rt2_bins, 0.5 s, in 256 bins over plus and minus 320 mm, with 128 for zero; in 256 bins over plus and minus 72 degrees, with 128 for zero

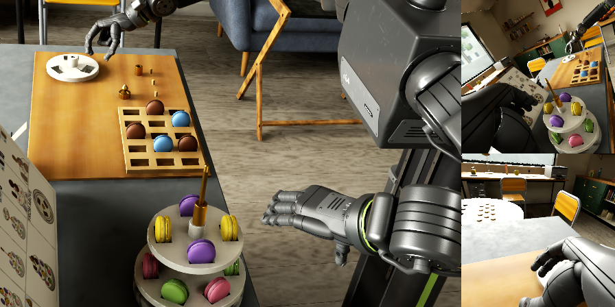R 577 -466 111, 34 47 -82, 80 -60 -1, 35, tips 13 16 104, 20 63 105, 5 63 105, -8 34 55, -18 33 50. L 336 375 298, -3 -36 -93, -66 71 -25, 81, tips 13 10 103, 18 -89 104, 3 -90 105, -11 -90 102, -24 -88 86. Base. Camera 616 906 804, -24 -79 -57, -97 19 14

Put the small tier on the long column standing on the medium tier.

0 139 96 114 123 133 99 142 128 128 128 128 128 128 128 128 128 128 128 128 128 128 128 128 128 128 128 128 128 0 128 128 128 128 128 128 128 128 128 128 128 128 128 128 128 128 128 128
